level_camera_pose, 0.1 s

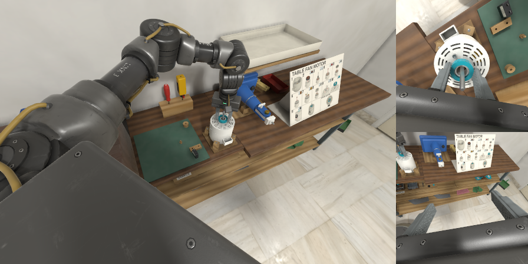R 535 273 56, 4 56 83, 91 -35 20, 110. L 115 544 513, -1 100 0, -95 -1 31, 42. Base. Head 33 52. Camera 713, 0 79 62, 100 0 0
R634568264504556583591465520110 L529636378499600500405499531042 B500500500 E500500

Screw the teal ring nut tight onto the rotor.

L529636378500600500405500531002
